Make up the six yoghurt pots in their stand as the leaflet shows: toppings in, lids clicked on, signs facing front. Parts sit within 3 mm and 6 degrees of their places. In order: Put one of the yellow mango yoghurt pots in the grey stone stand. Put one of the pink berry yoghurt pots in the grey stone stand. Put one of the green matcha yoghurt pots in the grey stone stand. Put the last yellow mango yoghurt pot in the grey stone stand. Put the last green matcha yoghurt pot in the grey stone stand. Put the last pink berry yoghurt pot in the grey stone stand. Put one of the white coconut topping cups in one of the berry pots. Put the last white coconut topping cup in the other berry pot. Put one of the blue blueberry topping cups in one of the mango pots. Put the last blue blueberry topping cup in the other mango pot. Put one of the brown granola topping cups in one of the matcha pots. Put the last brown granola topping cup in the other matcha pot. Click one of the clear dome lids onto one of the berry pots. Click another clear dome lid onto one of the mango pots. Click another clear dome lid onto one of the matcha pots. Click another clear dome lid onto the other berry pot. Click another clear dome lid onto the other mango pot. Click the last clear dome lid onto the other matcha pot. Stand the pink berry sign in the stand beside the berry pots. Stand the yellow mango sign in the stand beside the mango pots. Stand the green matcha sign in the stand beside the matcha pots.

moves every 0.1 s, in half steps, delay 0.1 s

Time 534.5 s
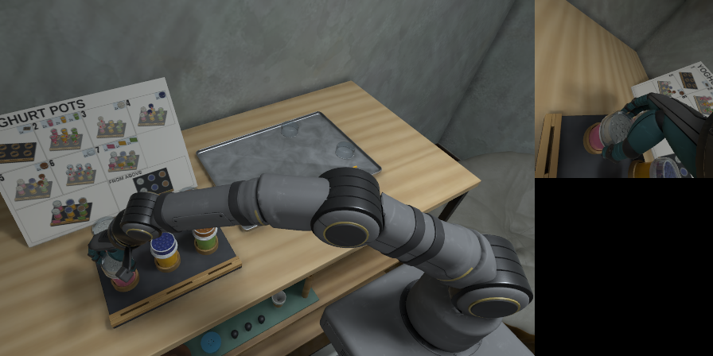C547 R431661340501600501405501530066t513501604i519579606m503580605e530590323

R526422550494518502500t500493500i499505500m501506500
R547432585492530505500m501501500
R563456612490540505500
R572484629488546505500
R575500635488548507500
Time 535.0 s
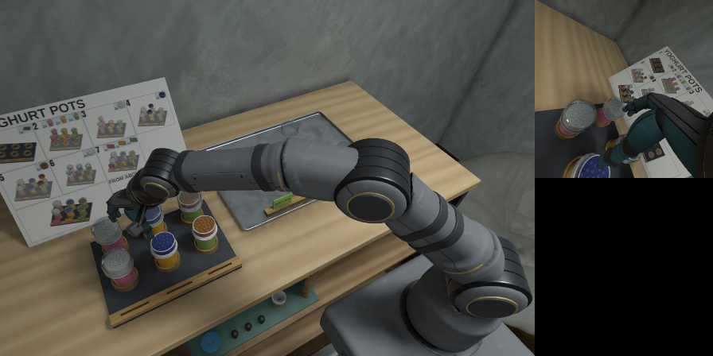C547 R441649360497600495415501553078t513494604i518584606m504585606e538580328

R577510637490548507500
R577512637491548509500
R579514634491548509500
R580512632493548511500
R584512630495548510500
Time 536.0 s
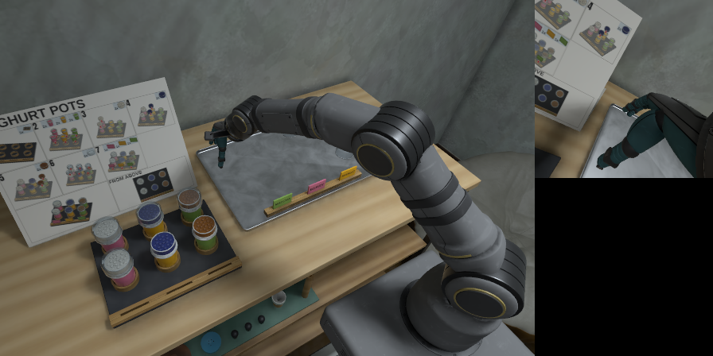C547 R477654418475597492473501596078t513494604i518584606m504585606e546578342

R599512617499548512500
R601514615501548514500
R603514612501548514500
R603514610503548512500
R603514610503548512500
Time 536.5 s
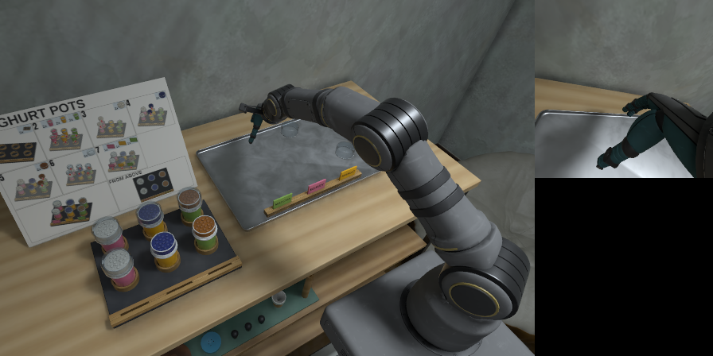C547 R502658448464593505516501599078t513494604i518584606m504585606e549585354

R601514611505548512500
R599518609505546512500
R592526601507544512500
R574546581507534510500
R550562556504524506500
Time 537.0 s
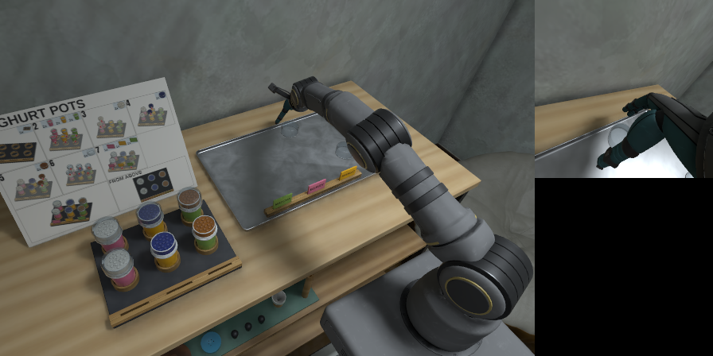C547 R524663473460589522549501587078t513494604i518584606m504585606e552600366

R526564530502514502500
R511552511
R502530502
hold
hold
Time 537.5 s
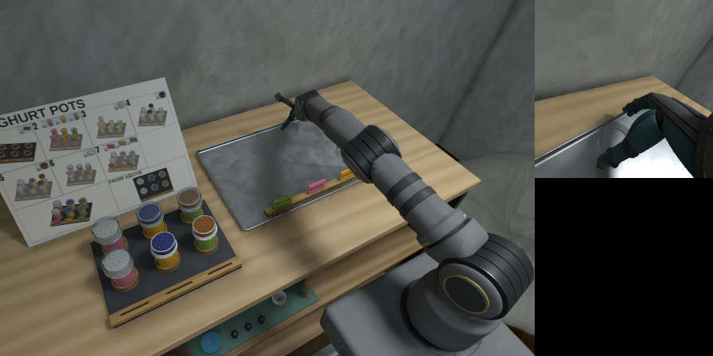C547 R527674477461588525555500584078t513494604i518584606m504585606e552610369

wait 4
R500500498
hold
hold
hold
R504510498
R506522496
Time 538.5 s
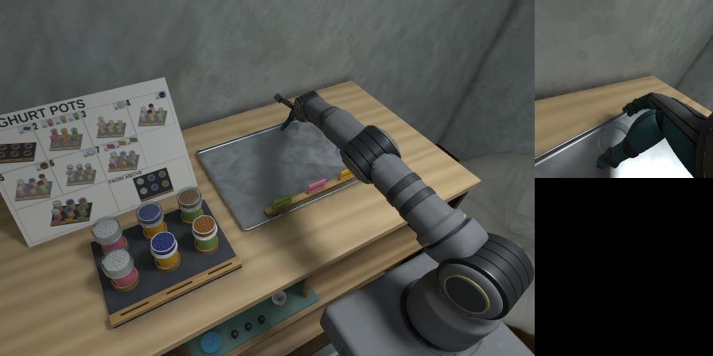C547 R527674476461588525554500584078t513494604i518584606m504585606e552610369

R506532496
R502530498
R502520500
hold
hold
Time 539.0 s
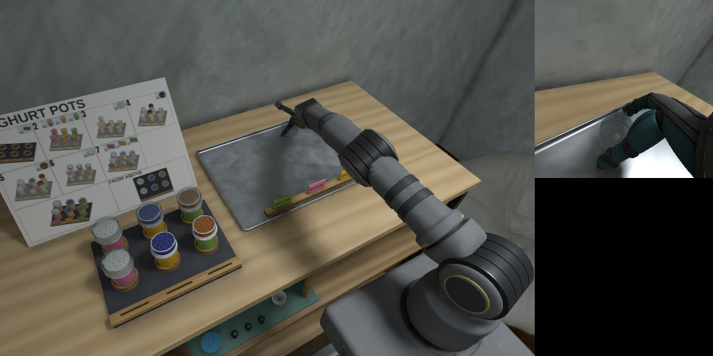C547 R528680476461588525554500584078t513494604i518584606m504585606e552612369

hold
Rt500507501i500495500m500495500
R500500500t500512501i500490500m500490500
Rt500512500i500490500m500489500
R500500500500502500500t500510500i500491500m500488500
Rt500509500i500490500m500488500
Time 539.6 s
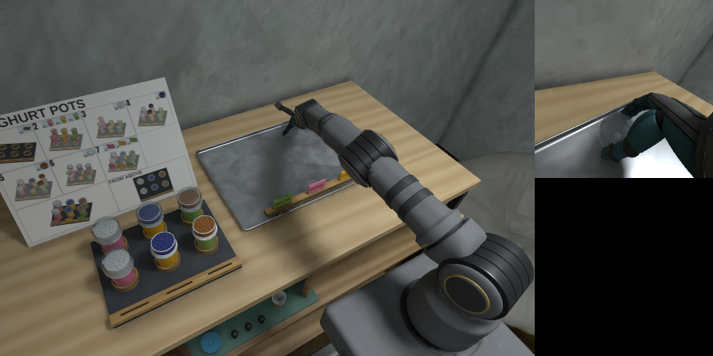C547 R528680476461588525555500584056t513505605i518574606m504574606e552613369

Rt500499500i500502500m500495500
Rt500511500i500498500m500500499
R500496498500502502500t501523498i500492500m500498499
R497482492t501530495i500484498m500493498
R491466483502498500500t501526495m500490498
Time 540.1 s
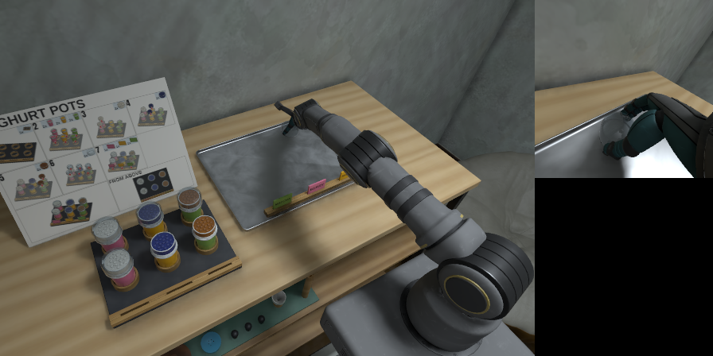C547 R527679475461588526556501583049t513510605i518572606m504573605e551612368

R475452460500492500500t502526494i499480497m500487498
R459446431500486500500i499480497m500487498
R440448402500482500500
R431456385500480498500t502524494
R424462375498478498500
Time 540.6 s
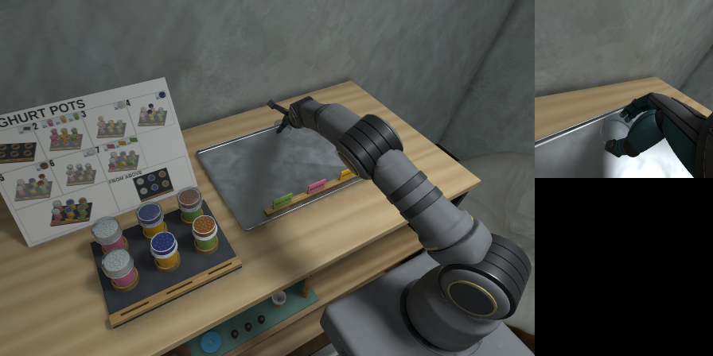C547 R517668458458588523547499589043t513513605i517569605m504569605e545593356

R422464374498476500500
R422466372498476500500
R422466372500476500500
R422466374500476500500
R422466374498476500500
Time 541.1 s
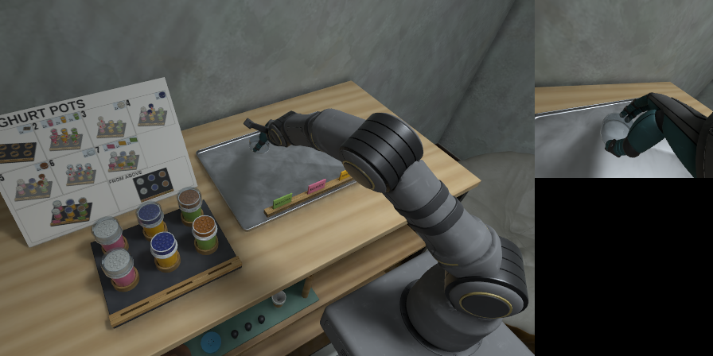C547 R500661431455588515531499595043t513513604i517569605m504569605e542581339

R422466374498476498500
R420466374498476498500
R420466374500476500500
R422466376500476500500
R422466376500476500500
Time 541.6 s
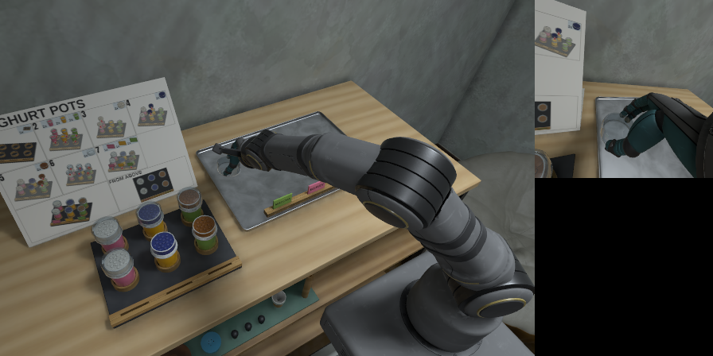C547 R481653401453588506512499599043t513513604i517569605m504569605e542574319

R422466376498476500500
R422466376498476500500
R422466376500476500500
R424470377500478500500
R427480381500478500500
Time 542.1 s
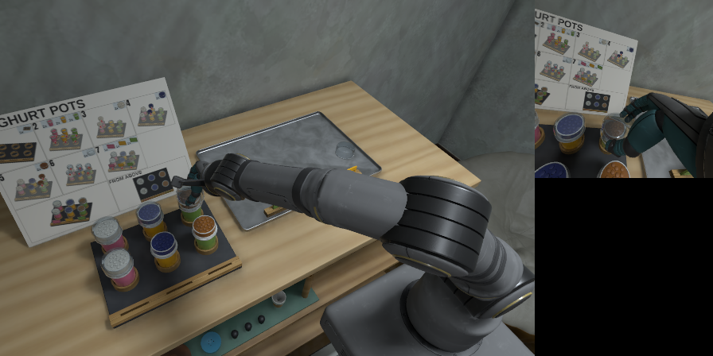C547 R463645371453588497492499600043t513513604i517569605m504569605e545573303

R440508404498482500500
R457536431498486500500
R477550464
R491546487
R500528500
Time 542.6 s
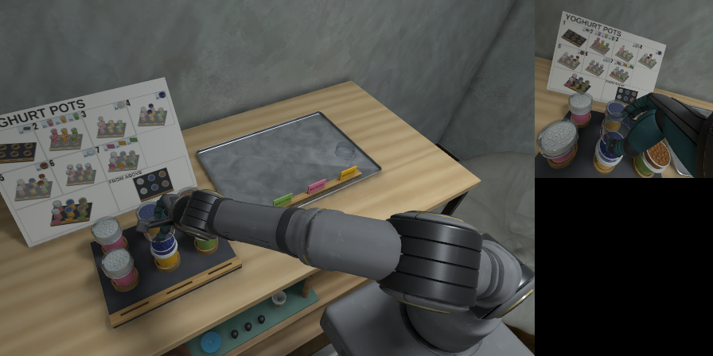C547 R451651353454588491481500598043t513513604i517569605m504569605e542578296

R502512504
hold
hold
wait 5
R502512500500500504500
R502526500498500504500
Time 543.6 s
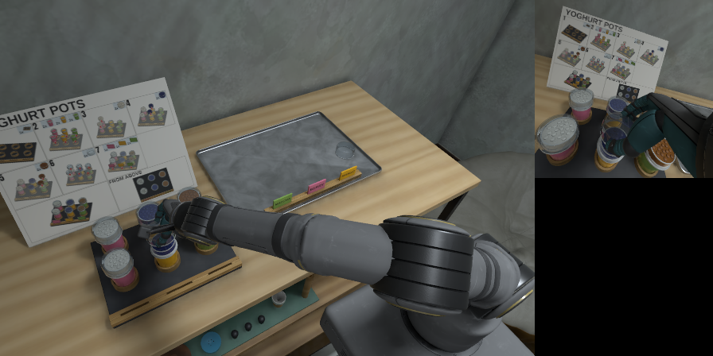C547 R452653353453588491481500598043t513513604i517569605m504569605e541579295

R502538500498500504500
R500540502
R502538502
R502538500
R502530502t501527494i500484498m500491499
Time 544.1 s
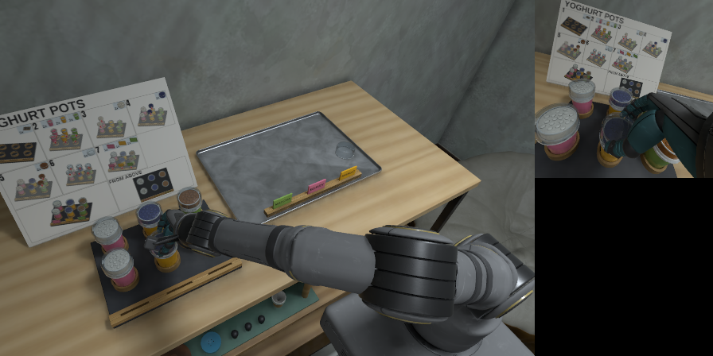C547 R451662353452587491481500598046t513510604i518569605m504569605e538583295

R502528502
R500528502
R500522500
R500508500
R500494500
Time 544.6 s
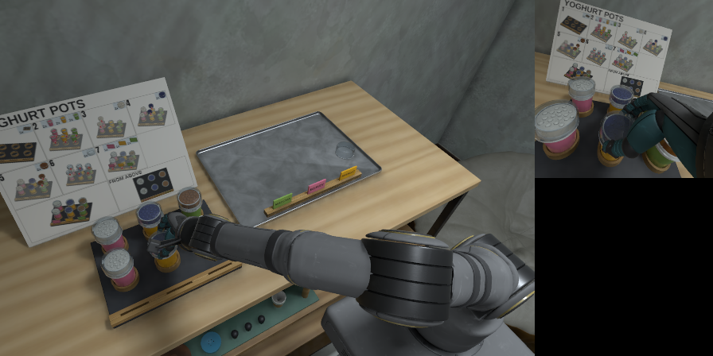C547 R452663353451587491481500598048t516509604i519570606m504571605e538583295

R500480500
R500472502
R502474502t502529494m501487497
R502484502
hold
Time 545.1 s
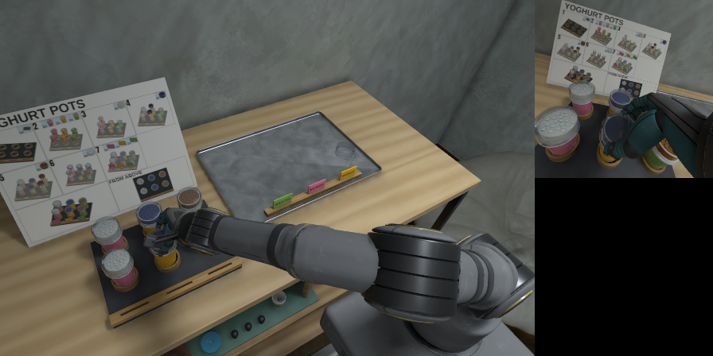C547 R452659352452587491481500598051t513508605i519571606m503572606e540581295

Rt504530493m500488497
hold
hold
hold
R502508502
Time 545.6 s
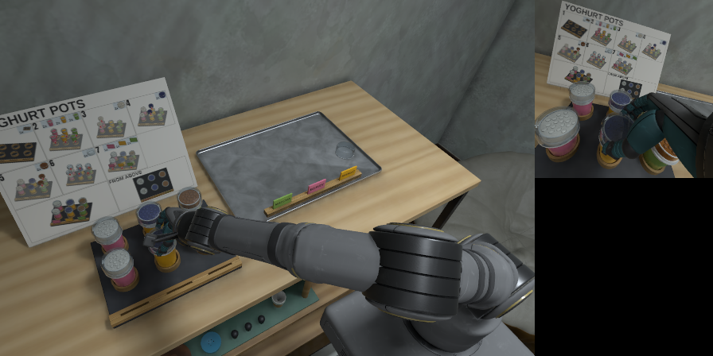C547 R451659352452587491481500598051t515508604i519571606m503571605e540581295

R502518502
R502522502
R500518500
hold
hold
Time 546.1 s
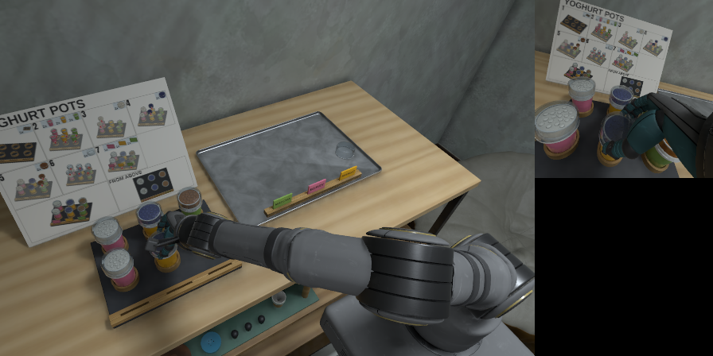C547 R451662353452587491481500598051t515508604i519572606m503572605e538583295

hold
Rt501515498i499490499m501494499
Rt499500500i500499500m500499500
Rt500499500i500501500m500501500
R502500502498502500500t500499500i500501500m500501500
Rt500499500i500502500m500502500
R502496502500502500500t500498500i500502500m500503500
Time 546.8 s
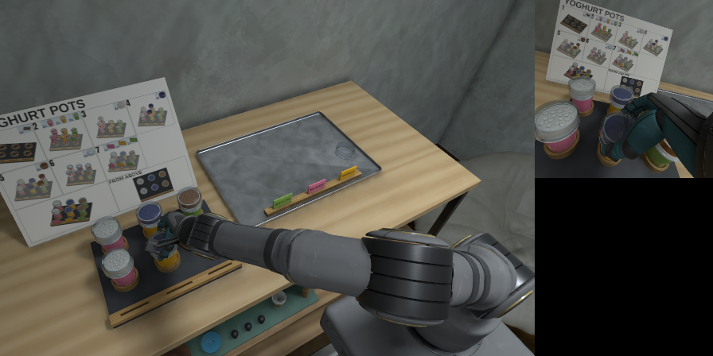C547 R452662352452587491482500598056t515505604i519574606m503574605e538583295

R504480504t499490500i499509500m500508500
R511462511t498488500i499512499m500512500
R535448531500502496500t498491500i499509500m500508500
R562446555501504492500i499502500m501503500
R592464579501504488500t499500500
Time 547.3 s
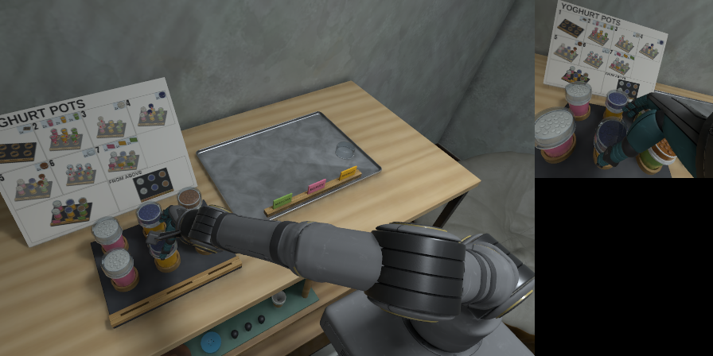C547 R454657354452587492483500599079t513494604i518586605m503585605e541579296

R610486594503504486500
R618504603503504486500
R618512605503504484500
R618516605501506484500
R618516603501506484500
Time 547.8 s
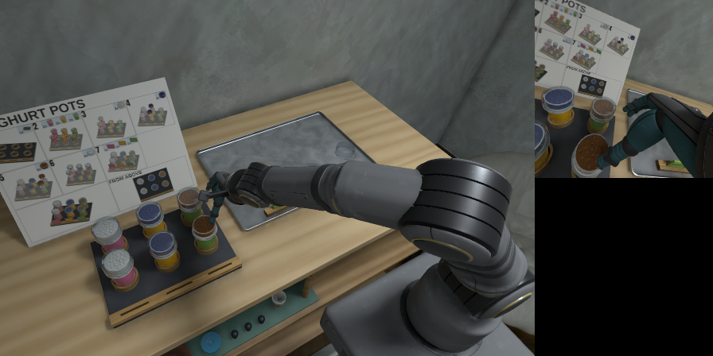C547 R481654378463593495486500599078t513494604i517585605m504585605e551567310

R620516603501506484500
R620514603501504486500
R620514603503504486500
R620514603503506486500
R620516605501506484500
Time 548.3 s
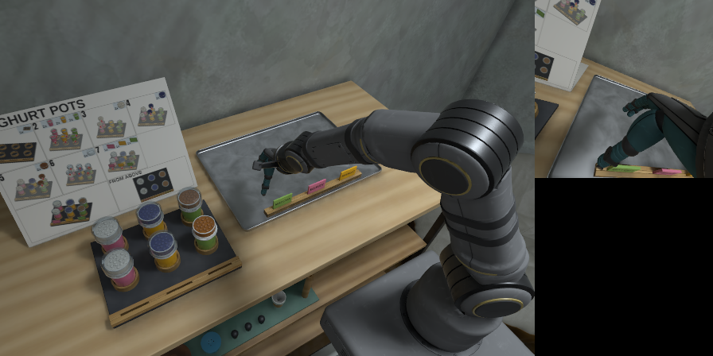C547 R507658400473596497490500599078t513494604i517585605m504585605e557564324

R620516605501506484500
R622516605501506484500
R622516605501506486500
R622516605501506486500
R622516605503506486500
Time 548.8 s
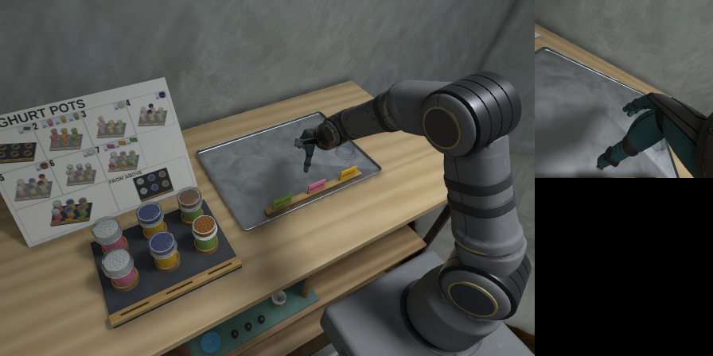C547 R535662424485599499494500600078t513494604i517585605m504585605e566565342

R620516603503506484500
R616518599501504486500
R605526590501504488500
R588534575501504490500
R554542546
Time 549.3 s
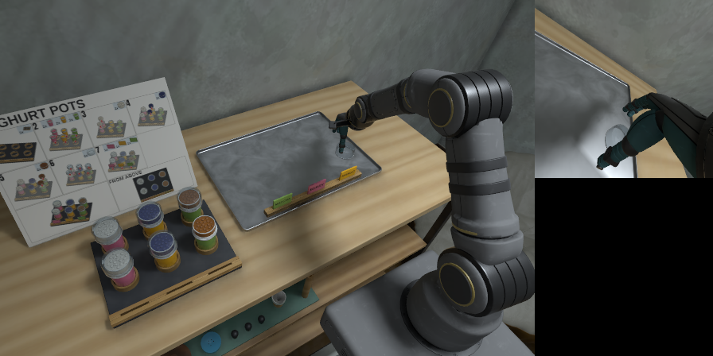C547 R565667449497600499498500600078t513494604i517585605m504585605e578575361

R524542520
R504530504
hold
hold
hold
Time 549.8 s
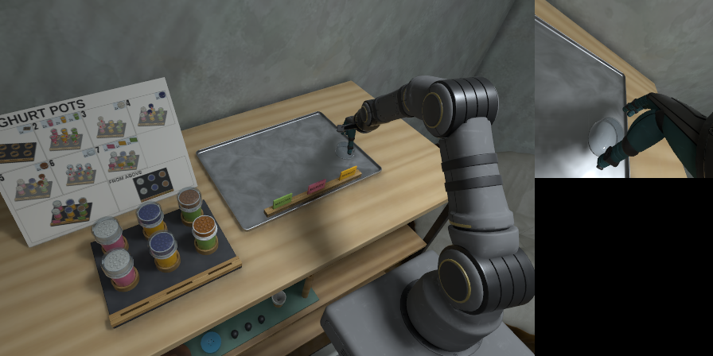C547 R569674453499600500499500600078t513494604i517585605m504585605e578579365

hold
hold
hold
R500500498
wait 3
R502512498
R502524496500500498500
